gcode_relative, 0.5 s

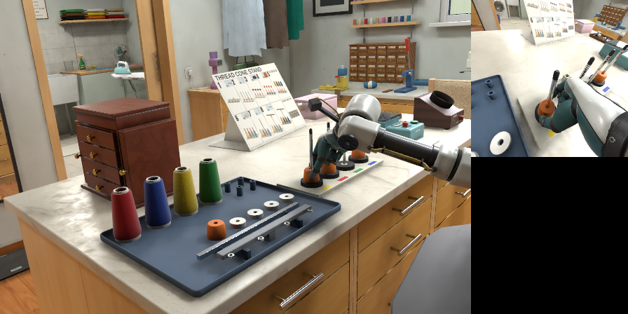R 517 -478 50, 41 23 -88, 48 -88 0, 24, tips 15 20 124, 16 72 125, 7 45 62, -10 43 56, -22 42 51. Base. Camera 65 473 416, 56 -77 -29, -82 -57 -7

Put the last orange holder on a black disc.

G91 G1 X0.7 Y2.1 Z92.8 A0.0 B0.0 C0.0 S34.6
M100 (thumb) -0.2 -4.6 0.1
M100 (index) -0.1 6.8 -0.1
M100 (middle) 0.0 -0.8 10.8
M100 (ring) 0.3 -1.3 8.0
M100 (little) -0.3 -0.9 6.3
